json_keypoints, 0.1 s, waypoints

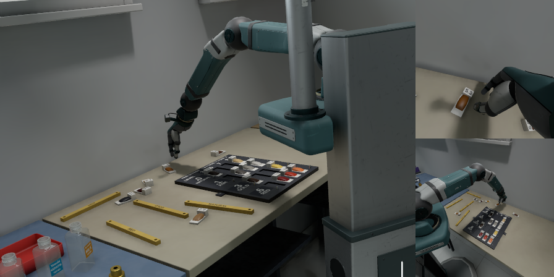R 732 276 58, -8 19 -98, 99 8 -7, 13, tips 16 27 125, 15 67 126, 6 43 74. Base. Camera -978 708 582, 92 -31 -26, -34 -93 -11
{"arm": {"points": [741.8, 253.6, 175.3, 715.4, 274.9, 59.0, 748.2, 277.5, 56.7], "thumb": [15.6, 26.9, 124.6], "index": [15.5, 66.7, 125.5], "middle": [6.5, 43.0, 73.6]}, "base": [0.0, 0.0, 0.000]}

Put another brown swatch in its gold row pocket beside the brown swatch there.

{"arm": {"points": [752.5, 280.7, 162.1, 724.6, 314.3, 49.1, 757.8, 313.8, 45.7], "thumb": [15.7, 26.8, 124.6], "index": [15.5, 65.6, 125.6], "middle": [6.3, 43.8, 74.8]}, "base": [1.0, 0.0, 0.000]}
